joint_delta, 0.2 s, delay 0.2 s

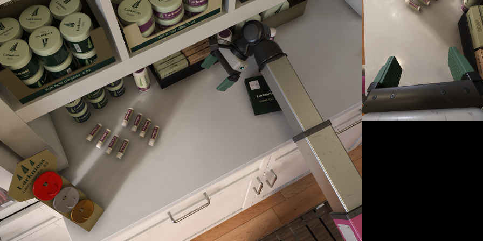R joints 2 105 210 197 50 -101 100, 855 107 1046, 0 76 -66, 100 0 0, 89. Camera 291 435 2041, 43 -15 -89, -46 -88 -8

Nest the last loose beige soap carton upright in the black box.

R498519470470475482510505
